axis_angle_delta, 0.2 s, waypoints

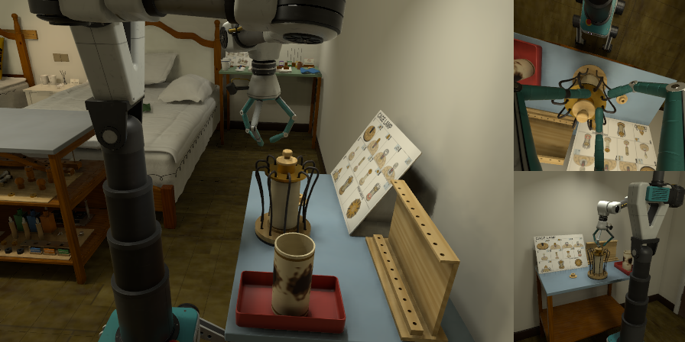R 350 74 244, 3 3 -100, 29 96 4, 32, tips 0 -23 168, 19 11 168, -20 11 168. Base. Camera 338 -847 601, 0 91 -42, 100 2 2

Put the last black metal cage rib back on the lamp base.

position: 1.0 0.1 4.9; rotation: -0.55 0.84 0.05 0.6; gripper: 4.3; thumb: 0.0 -0.7 0.3; index: 0.6 0.3 0.3; middle: -0.6 0.4 0.2
base: 0.0 0.0 0.0
